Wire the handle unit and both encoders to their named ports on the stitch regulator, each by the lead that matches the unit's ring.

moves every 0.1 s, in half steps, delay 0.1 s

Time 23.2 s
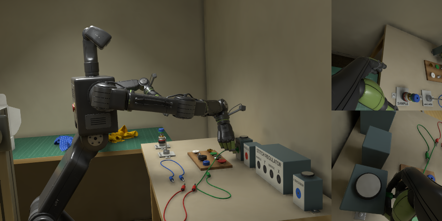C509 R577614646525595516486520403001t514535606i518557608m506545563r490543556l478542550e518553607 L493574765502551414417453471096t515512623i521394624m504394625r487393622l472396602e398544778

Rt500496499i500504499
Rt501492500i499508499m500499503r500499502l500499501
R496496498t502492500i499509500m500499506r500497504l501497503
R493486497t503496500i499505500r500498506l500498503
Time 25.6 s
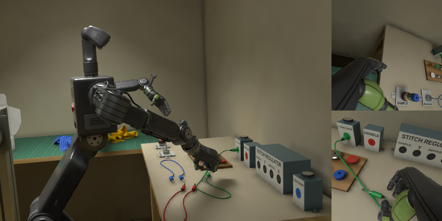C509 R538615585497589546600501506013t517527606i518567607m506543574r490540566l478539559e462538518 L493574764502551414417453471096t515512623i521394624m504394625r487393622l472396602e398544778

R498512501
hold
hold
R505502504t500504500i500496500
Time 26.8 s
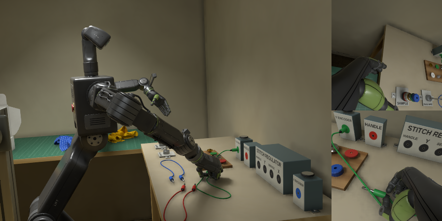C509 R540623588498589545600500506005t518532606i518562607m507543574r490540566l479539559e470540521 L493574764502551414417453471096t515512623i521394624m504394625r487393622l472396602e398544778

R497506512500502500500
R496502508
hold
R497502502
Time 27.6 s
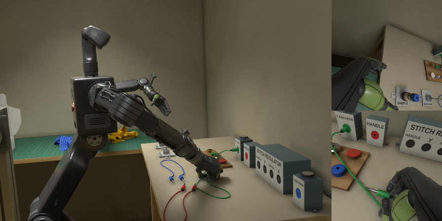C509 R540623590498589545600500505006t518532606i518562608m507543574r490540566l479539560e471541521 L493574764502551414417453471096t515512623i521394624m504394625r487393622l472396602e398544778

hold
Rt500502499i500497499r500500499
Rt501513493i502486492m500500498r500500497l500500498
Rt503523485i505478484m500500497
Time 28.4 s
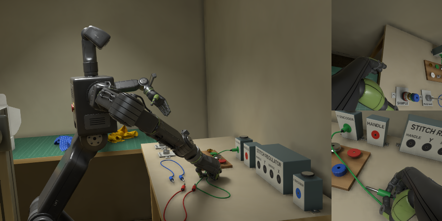C509 R540623590498589545600500505000t518536605i518558607m507543570r490540562l479539556e471541521 L493574765502551414417453471096t515512623i521394624m504394625r487393622l472396602e398544778

Ri506474480m500500497r500500497l500500498
Rt504527480m500500497r500501497l500500498
R500500497
R498496497m500500497r500501498l500501498
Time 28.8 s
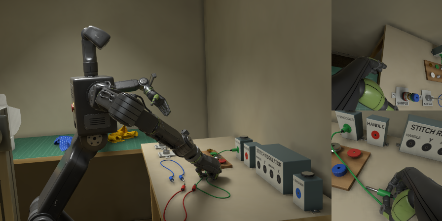C509 R540623590498589545600500505000t518537606i518559608m507543566r490541558l479540553e471541521 L493574765502551414417453471096t515512623i521394624m504394625r487393622l472396602e398544778

R499488498
R499478498t504524483i506475482m500501498r500501498l500501498
R503462493500508500500t503520487i505478486m500501498r500501498l500501498
R510446490500518503500t502517490i504482489m500501497r500501498
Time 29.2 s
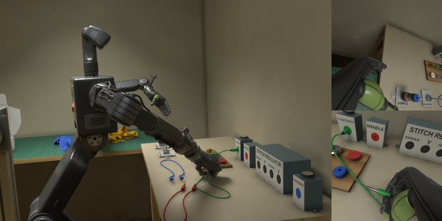C509 R540619590499589545600500502000t518536606i518558608m507544563r490542556l478541551e468540520 L493574765502551414417453471096t515512623i521394624m504394625r487393622l472396602e398544778

R520438483500536507500t501513493i503486492m500501498l500501499
R529438475503552510500r499502499
R539448465504568512500t501515491i503484491m500501501r499501500
R548462458505582514500t502518489i504482489m500500501l500500501
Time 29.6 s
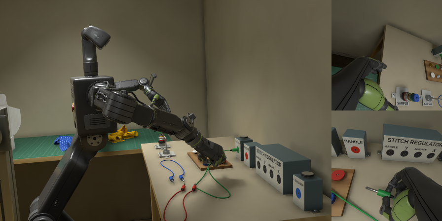C509 R547606584509589545593508465001t518536606i518558608m507545561r490543555l478542550e467539520 L493574765502551414417453471096t515512623i521394624m504394625r487393622l472396602e398544778

R553480457507588513500t503521486i505480486
R553494457509590513500t504523484i505477483
R553504457511588512500t504525481i506475481
R552510460511584509500t504528479i506474479
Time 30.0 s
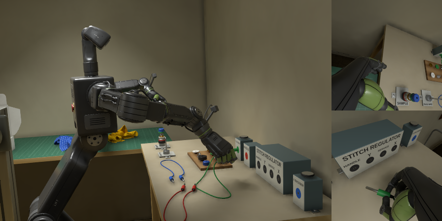C509 R559604574529588538550519416000t518536606i518558608m507545562r490543555l478542551e479540525 L493574765502551414417453471096t515512623i521394624m504394625r487393622l472396602e398544778

R549520469511568505500
R548528481507548503500e553506536
R542530490503528500500t504526480e543506533
R535528497502512499500t503523484i505477483l501500500e530508525
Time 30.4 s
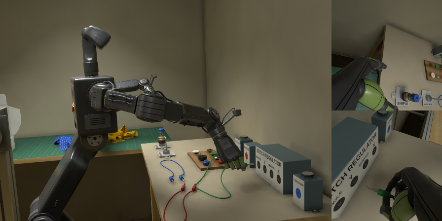C509 R571610570540587529514526404000t518537606i519558608m507545562r490543555l478542551e491542533 L493574765502551414417453471096t515512623i521394624m504394625r487393622l472396602e398544778

R523524501t503521486i505478485
R513516501t503518489i504482488m500501499r500501499l500500499
R504506499t502513492i503486492
hold
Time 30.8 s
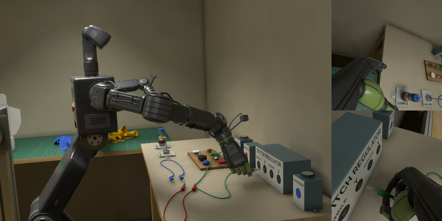C509 R574614570540587529513526404001t518536606i518558608m507546562r490544555l478542550e494543536 L493574765502551414417453471096t515512623i521394624m504394625r487393622l472396602e398544778

Rm500499501l501500500
hold
Rr500499501l501500501
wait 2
R498498501
hold
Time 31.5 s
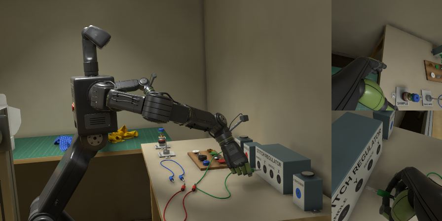C509 R574614570540587529513526404001t518536606i518558608m507545562r490543556l478542551e494543536 L493574765502551414417453471096t515512623i521394624m504394625r487393622l472396602e398544778

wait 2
R500498500
R503498500
R506496501500500503500
R507496500
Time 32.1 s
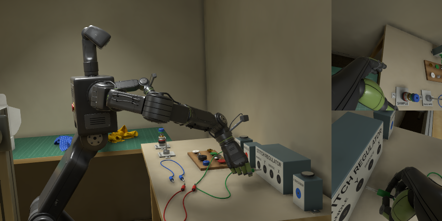C509 R575614570540587529513526404001t518536606i518558608m507545562r490543556l478542551e495543536 L493574765502551414417453471096t515512623i521394624m504394625r487393622l472396602e398544778

R507496500
R506496501
R506496501500500500500
R507498500
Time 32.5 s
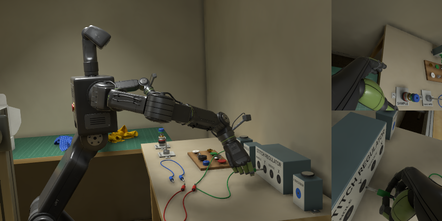C509 R577614571539587529513526404001t518536606i518558608m507545562r490543556l478542551e496543538 L493574765502551414417453471096t515512623i521394624m504394625r487393622l472396602e398544778

R507498500
R506498501
R507498500
R507498500
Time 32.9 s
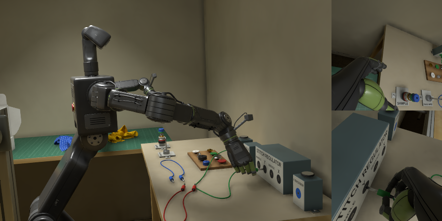C509 R579614571539588529513526404001t518536606i518558608m507545562r490543556l478542551e497544539 L493574765502551414417453471096t515512623i521394624m504394625r487393622l472396602e398544778

R506498501
hold
hold
R499498498
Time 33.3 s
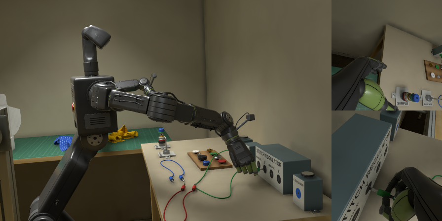C509 R580614571539588529513526404001t518536606i518558608m507545562r490543556l478542551e498544540 L493574765502551414417453471096t515512623i521394624m504394625r487393622l472396602e398544778

hold
R500498500
R506498501
R508496501
R510496503
R511496502t502517490i503483489
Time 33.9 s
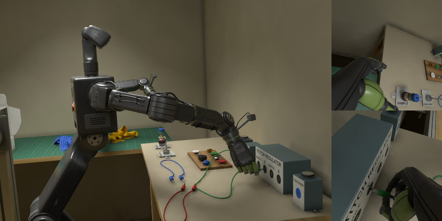C509 R581614571539588528513526404001t518536606i518558608m507545562r490543556l478542551e499544541 L493574765502551414417453471096t515512623i521394624m504394625r487393622l472396602e398544778

R514496502t503519488i504481487
R517496503t504522486i505479485
R515496504t504524483i505476482
R515494504t505527481i506475480
